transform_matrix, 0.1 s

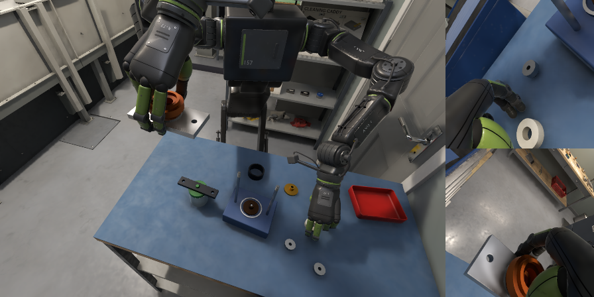R 621 -241 409, -7 -15 -99, 92 -39 -1, 53, tips 15 12 124, 24 80 125, 6 80 125, -10 43 56, -22 42 51. L 641 131 22, 7 18 -98, -92 39 0, 55, tips 15 -12 124, 24 -82 125, 6 -82 126, -10 -39 65, -22 -39 60. Base. Camera 908 -154 639, -67 2 -74, 0 100 2
right matrix: 0.380 0.922 -0.070 0.621 0.911 -0.386 -0.147 -0.241 -0.162 -0.008 -0.987 0.409; gripper: 0.053; thumb: 0.015 0.012 0.124; index: 0.024 0.080 0.125; middle: 0.006 0.080 0.125; ring: -0.010 0.043 0.056; little: -0.022 0.042 0.051
left matrix: -0.380 -0.922 0.069 0.641 -0.905 0.387 0.176 0.131 -0.189 0.005 -0.982 0.022; gripper: 0.055; thumb: 0.015 -0.012 0.124; index: 0.024 -0.082 0.125; middle: 0.006 -0.082 0.126; ring: -0.010 -0.039 0.065; little: -0.022 -0.039 0.060
base: 0.000 0.000 0.000

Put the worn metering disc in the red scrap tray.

right matrix: 0.380 0.922 -0.070 0.620 0.911 -0.386 -0.145 -0.241 -0.161 -0.008 -0.987 0.410; gripper: 0.038; thumb: 0.015 0.027 0.122; index: 0.023 0.073 0.124; middle: 0.006 0.072 0.123; little: -0.021 0.041 0.051
left matrix: -0.380 -0.922 0.070 0.627 -0.905 0.387 0.177 0.126 -0.191 0.004 -0.982 0.046; thumb: 0.015 -0.011 0.124; index: 0.024 -0.083 0.125; middle: 0.006 -0.083 0.126; ring: -0.010 -0.040 0.065; little: -0.021 -0.039 0.059
